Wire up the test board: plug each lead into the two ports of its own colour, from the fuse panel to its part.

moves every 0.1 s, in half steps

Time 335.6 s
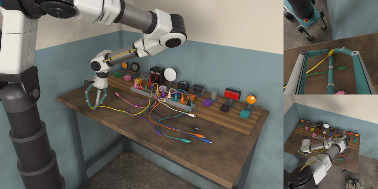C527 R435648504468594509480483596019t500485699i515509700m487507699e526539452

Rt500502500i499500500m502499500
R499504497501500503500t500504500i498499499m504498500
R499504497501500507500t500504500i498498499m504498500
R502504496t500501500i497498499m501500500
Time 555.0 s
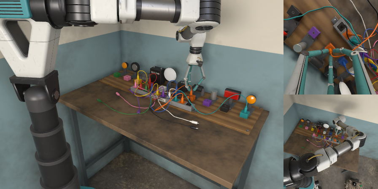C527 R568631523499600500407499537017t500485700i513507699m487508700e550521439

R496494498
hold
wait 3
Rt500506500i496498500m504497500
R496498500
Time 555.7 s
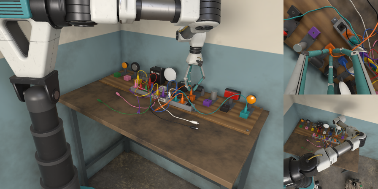C527 R568631523499600500407499537016t500485700i513507699m487508700e550521439

Rt500506500i496498500m504497500
Rt500506500i496498500m505498500
Rt500506500i496498500m505498500
Rt500501500i496498500m501500500
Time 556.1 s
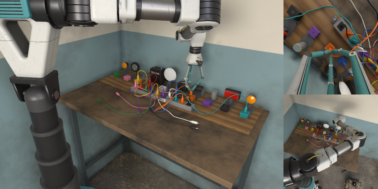C527 R568631523499600500407499537003t500494700i508504700m493505700e550521440

Rt500505498i495497498m506496498
Rt500510496i489494495m511493495
Rt500512495i487492494m514491494
Rt500510496i489494495m512493495
R497496497t500509497i490494496m511493496
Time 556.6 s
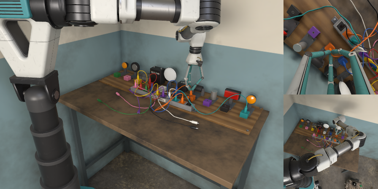C527 R568631523499600500407499537001t500495700i507504699m493504700e550521440

R502496494i491495496m510494496
R508498492t500508497i492495497m509494496
R509500493i492496497
R505504493t500507498
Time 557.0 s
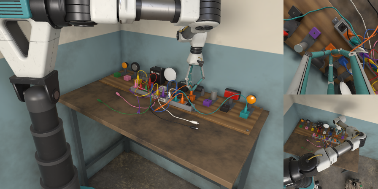C527 R569631523499600500407499537001t500495700i507504699m493504700e550521439

R502508496
R499512497t500508497
R497516497i490495496m510493496
R498520495t500508497i490494496m511493496
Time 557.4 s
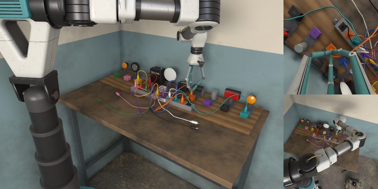C527 R569631523499600500407499537001t500496699i507504699m493505699e550522440

R497524492
R497526492
R497528492
R499530491
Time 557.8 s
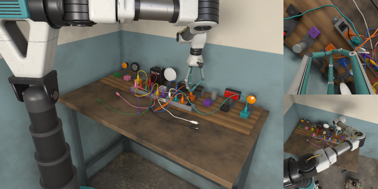C527 R569633523499600501407499537000t500500697i508505700m493505700e550522440

hold
hold
hold
R513526486
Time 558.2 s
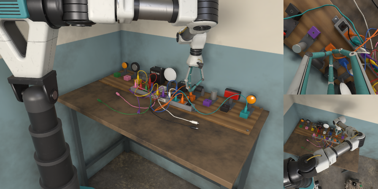C527 R569633523499600501407499537000t500500697i508505700m492506700e550522440

R521526483
R521528481
R516530483
hold
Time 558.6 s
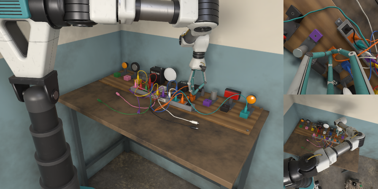C527 R572637521499600500407499537000t500500698i507502699m493502700e550523440

Rm510496496
R494494498
Ri490496496
hold
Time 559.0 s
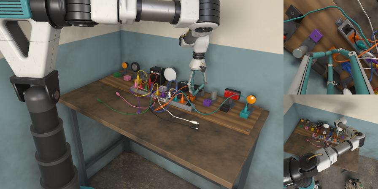C527 R572637521499600500407499537000t500500698i508502699m493503700e550523440

hold
hold
R499490497t500501500i493498498m507497497
R501482498
R503472499t500501500i494499498m507498498
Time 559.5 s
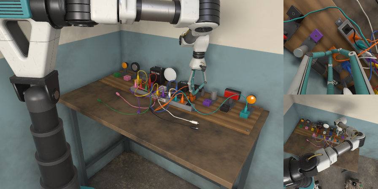C527 R573636521499600500407499537000t500499698i508503700m492503700e550523440

R503468499t500501500
R501466498
R499468497t500500499m507498497
R498476499t500497500i497500498m504500498
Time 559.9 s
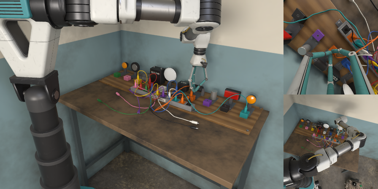C527 R573631521499600500407499537000t500499698i508503700m492503700e550522439

Rt500490501i502503499m498503499
Rt500486502i505505500m494505500
Rt500489501
hold
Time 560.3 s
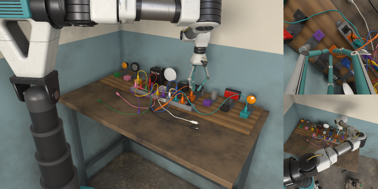C527 R573630521499600500407499537017t500485699i513507699m487508700e550521438

Rm499501500
hold
Rt500501500m501499500
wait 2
R489496500
R483498504
R475498507
R475498509
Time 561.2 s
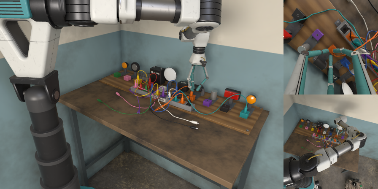C527 R572630521499600500407499537017t500485699i513508700m487507700e550522438

hold
hold
hold
hold
R496502498
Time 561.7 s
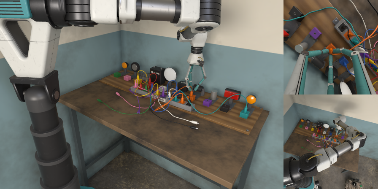C527 R570631522499600500407499537017t500485699i513508700m487507700e550522439

R495506496t500502500i498499500m503498500
R495508496t500504500i496497500m505497500
Rt500504500i496497500m505497500
Rt500504500i496497500m505497500
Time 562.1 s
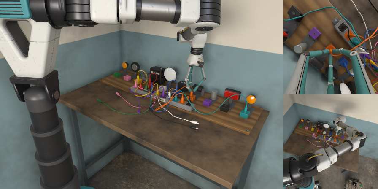C527 R569632522499600500407499537008t500489699i510505700m492505700e550522439

Rt500504500i495498500m505497500
Rt500504500i495498500m501500499
Rt500504500i499500500m501500499
Rt500501500i497499499m505498499
Rt500504498i492495496m510495497
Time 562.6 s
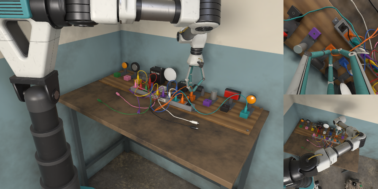C527 R569632522499600500407499537002t500493699i508504700m493503700e550522439

Rt500509496i486492494m515492494
Rt500507497i488493495m513493495
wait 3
R499498497t500506498i489495496m512494496
R499500497i490495496m511495496
R499506497t500505498m510495496
R499510497i491495496
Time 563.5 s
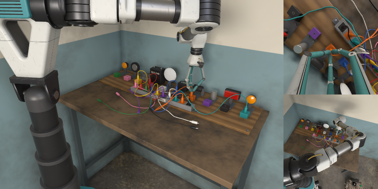C527 R569632522499600500407499537001t500494699i507504700m494503700e550522439

R497514497i490495496m511495496
R498518495t500506498
R498520495i489494496m512494495
R498522495
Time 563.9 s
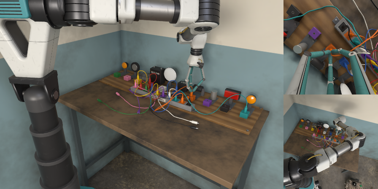C527 R569633522500600501407499537001t500494698i507503699m494502700e550522440

R498522495
hold
R497520492
hold
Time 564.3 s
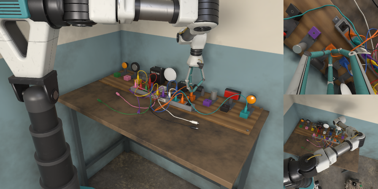C527 R569633523500600501407499537001t500494698i508502699m493502699e550523440

hold
R499512493
R499506493
R499500493
R498494495
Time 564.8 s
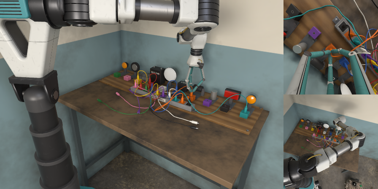C527 R570633523499600500407499537001t500494698i507502699m493502699e550523440

R498492495
R498490495
hold
hold
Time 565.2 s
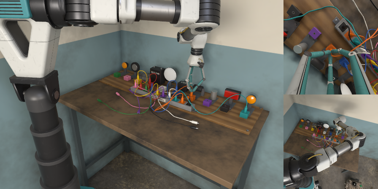C527 R570633522499600500407499537001t500495698i507503699m493503700e550522439

Ri489495496
Rm512494496
hold
Rt500504499i490496497m511495496
Rt500503499i492497497m509496496
Rt500499500i496499498m505499498
R497496497t500492500i504504499m497504499
